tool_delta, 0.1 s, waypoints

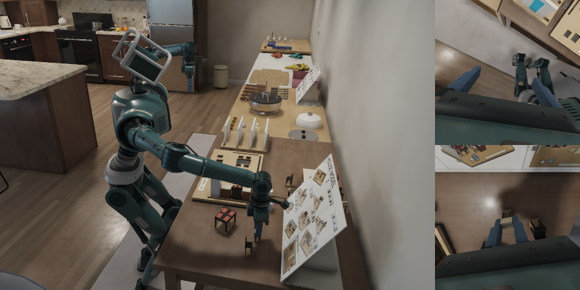R 157 805 894, 0 100 0, 2 0 -100, 23. L -146 533 1762, 0 100 0, 6 0 -100, 110. Base. Camera 855, 1 46 89, 100 -1 0

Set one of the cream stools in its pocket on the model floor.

R500500500500500500492 B500500500
